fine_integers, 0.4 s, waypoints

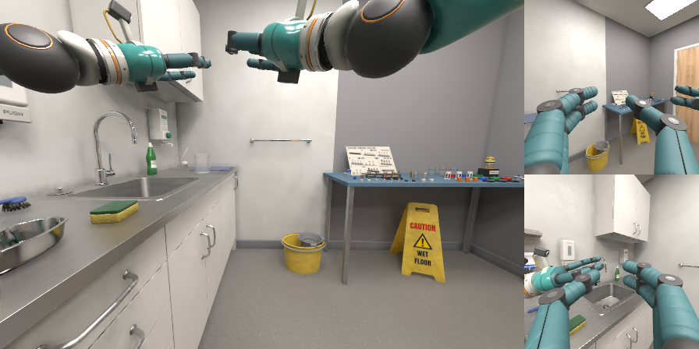R 538 141 418, 50 82 28, 84 -54 7, 32, tips 0 -25 145, 12 24 146, -12 24 147. L 568 264 420, 88 -36 31, -36 -93 -6, 39, tips 0 29 146, 12 -27 146, -12 -28 147. Base. Camera 197 22 241, 96 24 -14, 24 -97 0
53827,14100,41849,-13167,-8046,-18360,3171,0,-2508,14538,1151,2358,14646,-1152,2388,14675,56813,26401,41961,16675,-3834,23192,3889,0,2850,14562,1152,-2738,14645,-1151,-2758,14655,0,0,0

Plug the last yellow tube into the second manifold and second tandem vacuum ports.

53930,14060,41811,-13164,-8036,-18357,3170,0,-2531,14545,1152,2339,14647,-1151,2383,14689,56908,26355,41924,16677,-3841,23185,3878,0,2890,14557,1151,-2750,14639,-1152,-2770,14648,12368,1726,-827
